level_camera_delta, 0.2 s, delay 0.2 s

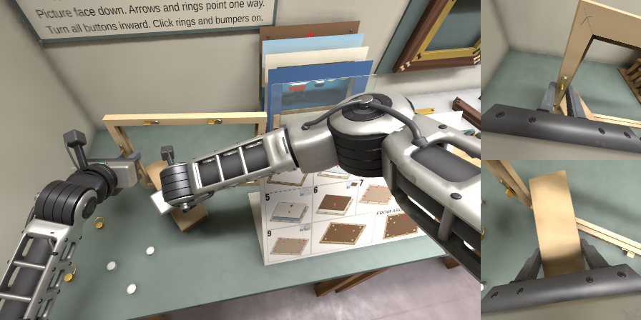R -160 494 288, -28 88 39, 79 -2 62, 72. L -269 400 348, -1 48 88, 100 0 2, 21. Base. Head 5 50. Camera 533, 0 77 64, 100 0 0

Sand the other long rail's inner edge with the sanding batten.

R501501498497499497490 L501503501500500499479 B500500500
